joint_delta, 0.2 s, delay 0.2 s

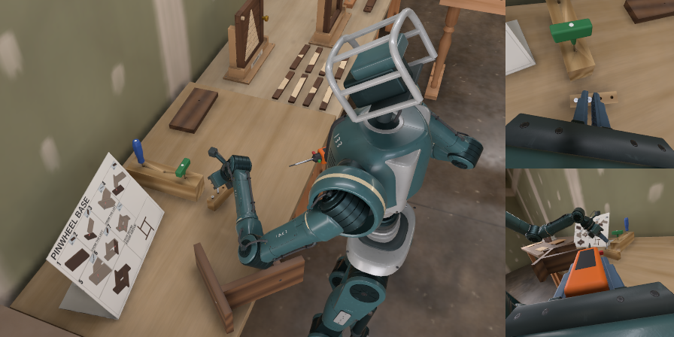R joints -58 8 29 122 -53 67 -110, 205 -240 976, 71 71 -1, 71 -71 0, 42. L joints 41 11 -60 88 20 -69 -147, 535 -31 914, 54 -26 -80, -47 -88 -3, 8. Torso joints 495. Base. Camera -95 1070 2240, 29 -64 -71, -92 -39 -2

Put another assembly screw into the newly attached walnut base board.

R500500500501501500500490 L546543454585519384424492 B500500500
